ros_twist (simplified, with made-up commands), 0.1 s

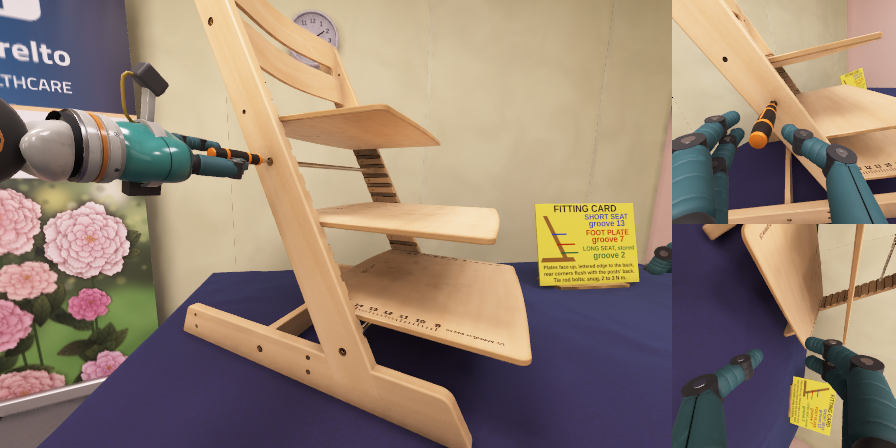R 492 -390 239, 83 25 -50, 47 15 87, 46, tips 0 -32 145, 12 31 147, -12 31 146. L 590 137 386, 88 -47 -2, -46 -85 -27, 44, tips 0 6 144, 12 -57 149, -12 -55 153. Base. Head 0 9. Camera 201 0 361, 99 0 -15, 0 -100 0

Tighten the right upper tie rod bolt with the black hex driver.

right_twist: {linear: {x: 0.000, y: 0.000, z: 0.000}, angular: {x: 0.00, y: 0.00, z: 0.00}}
right_gripper: {position: 0.046}
right_thumb: {thumb_x: 0.000, thumb_y: 0.000, thumb_z: 0.000}
right_index: {index_x: 0.000, index_y: 0.000, index_z: 0.000}
right_middle: {middle_x: 0.000, middle_y: 0.000, middle_z: 0.000}
left_twist: {linear: {x: 0.001, y: -0.019, z: 0.034}, angular: {x: -0.09, y: 0.01, z: 0.09}}
left_gripper: {position: 0.046}
left_thumb: {thumb_x: 0.000, thumb_y: 0.000, thumb_z: 0.000}
left_index: {index_x: 0.000, index_y: 0.023, index_z: -0.002}
left_middle: {middle_x: 0.000, middle_y: -0.023, middle_z: -0.019}
cmd_vel: {linear: {x: 0.000, y: 0.000}, angular: {z: 0.00}}
head: {pan: 0.00, tilt: 0.00}
